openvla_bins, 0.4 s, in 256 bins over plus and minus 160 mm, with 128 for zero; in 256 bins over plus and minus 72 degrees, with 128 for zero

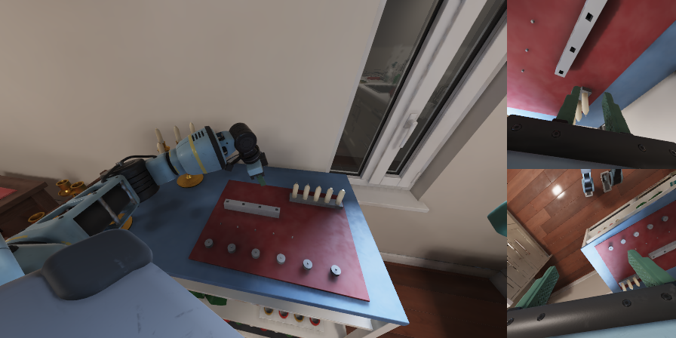R 249 55 104, 0 80 60, -86 -30 40, 110. L 32 36 653, 31 62 72, -13 -72 68, 35. Base. Head 30 36. Camera 586, 0 -81 -59

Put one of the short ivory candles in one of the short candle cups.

128 128 128 128 128 128 255 201 125 152 122 117 104 82 128 128 128 128 128
